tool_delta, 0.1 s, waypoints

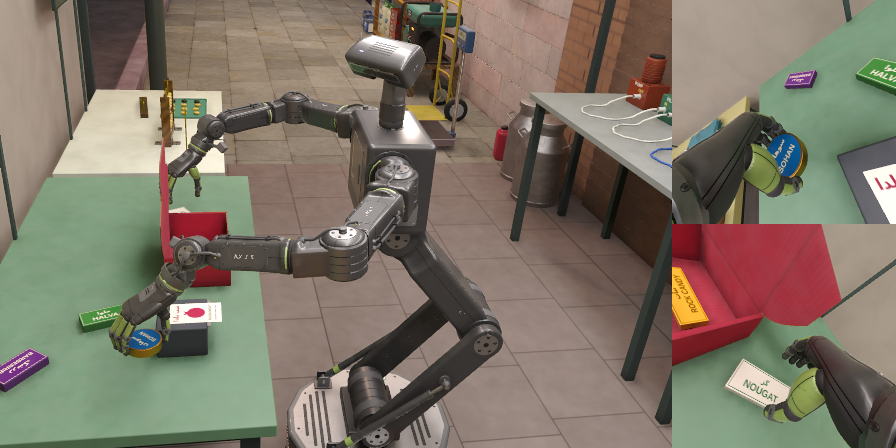R -405 874 1861, 0 100 0, -79 0 -61, 76, tips 15 1 124, 21 92 125, 4 92 125, -12 93 122, -28 94 107. L -341 862 1137, 0 100 -2, 94 1 35, 66, tips 16 -7 124, 21 -88 125, 4 -89 125, -13 -84 122, -28 -86 109. Base. Camera 964, 3 45 89, 100 -6 0

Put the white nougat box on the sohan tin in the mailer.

R501500500500500500499t500501500i500499500m500500500r500500500l500500500 L525513491499500501485t500487499i500507500m500506499r500501500 B500501500
